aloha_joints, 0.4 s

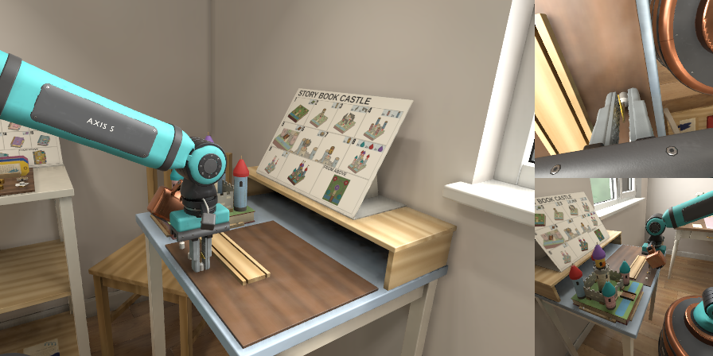R joints -20 -19 134 0 65 -87, 405 125 20, 0 0 -100, -96 -29 0, 12. Camera 335 -547 415, 28 91 -29, 96 -28 4
[-0.350, -0.332, 2.343, -0.001, 1.129, -1.514, 0.10]

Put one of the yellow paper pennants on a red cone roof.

[-0.351, -0.344, 2.320, -0.001, 1.163, -1.513, 0.08]
